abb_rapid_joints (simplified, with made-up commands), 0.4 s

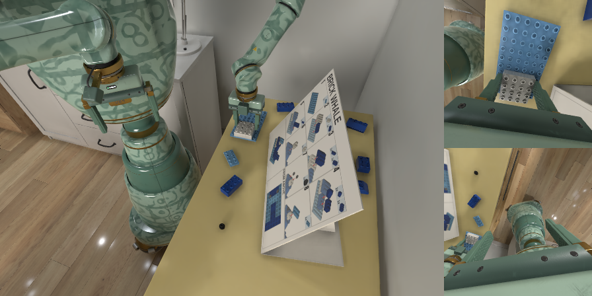R joints 93 5 -96 117 -126 102 -100, 282 33 272, 0 0 -100, 0 -100 0, 110. L joints -8 82 -59 127 39 -56 48, 132 367 29, 1 0 -100, 59 81 1, 63. Torso joints 399. Base. Camera 766 148 646, -66 13 -74, 26 96 -7
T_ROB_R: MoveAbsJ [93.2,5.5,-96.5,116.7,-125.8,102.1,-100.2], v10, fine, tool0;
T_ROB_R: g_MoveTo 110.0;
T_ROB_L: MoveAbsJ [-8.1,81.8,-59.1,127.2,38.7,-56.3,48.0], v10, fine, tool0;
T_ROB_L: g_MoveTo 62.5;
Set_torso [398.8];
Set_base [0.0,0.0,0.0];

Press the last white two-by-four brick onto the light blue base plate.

T_ROB_R: MoveAbsJ [93.3,5.5,-96.4,116.8,-125.7,102.2,-100.2], v10, fine, tool0;
T_ROB_L: MoveAbsJ [-8.4,81.8,-59.1,127.6,38.2,-56.5,48.6], v10, fine, tool0;
T_ROB_L: g_MoveTo 52.8;
Set_base [0.1,-0.1,0.0];
